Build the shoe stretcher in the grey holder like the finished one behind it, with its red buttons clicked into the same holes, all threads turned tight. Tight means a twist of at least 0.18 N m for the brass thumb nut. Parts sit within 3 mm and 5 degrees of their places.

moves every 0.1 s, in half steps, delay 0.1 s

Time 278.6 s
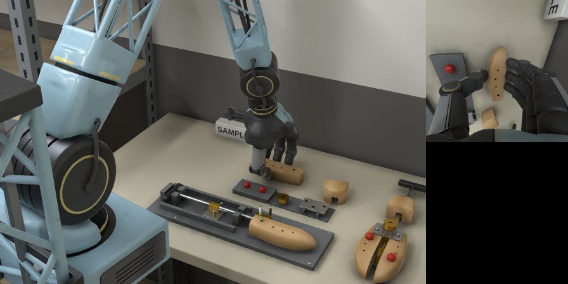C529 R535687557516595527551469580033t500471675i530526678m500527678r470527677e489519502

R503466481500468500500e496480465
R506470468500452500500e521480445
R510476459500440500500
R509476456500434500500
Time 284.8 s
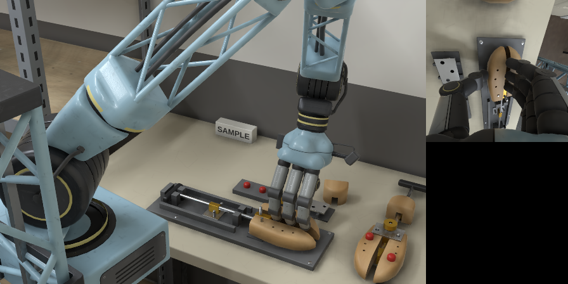C529 R543682502487596474452471417033t500470675i530526678m500527678r470527677e532532443

R500500500
hold
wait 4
R498498499t500510497i500495499m500495499r500495499
Rt500503500i500499500m500498500r500499500
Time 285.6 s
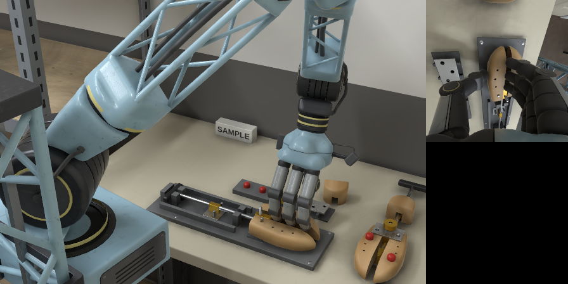C529 R543682502487596474452471417033t500470675i530526678m500527678r470527677e532532443

Rt500499500i500501500m500501500r500501500
R500498500
Ri500501500m500501500r500501500
R500496500t500499500i500501500m500501500r500502500
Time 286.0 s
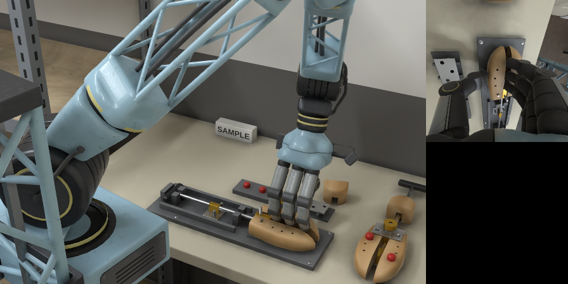C529 R542682502487596474452471417036t500469676i530527678m500528678r470528677e532532443

R500490500t500496500i500504500m500504500r500504500
R500480500t500493500i500509500m500508500r500508500
R500474500t500493500i500509500m500508500
R500474500m500506500
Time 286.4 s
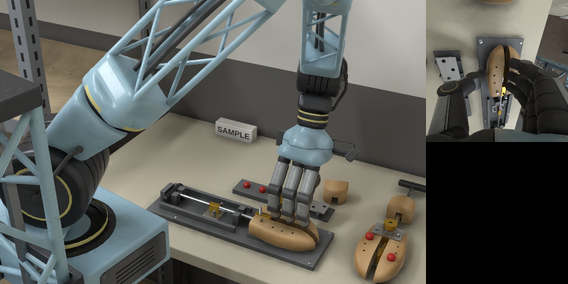C529 R542679502487596475452471417045t500465676i530532678m500533678r470533677e531531443

R500482500t500497500r500503500
hold
hold
hold
Rt500497501i500505501m500503501r500505502
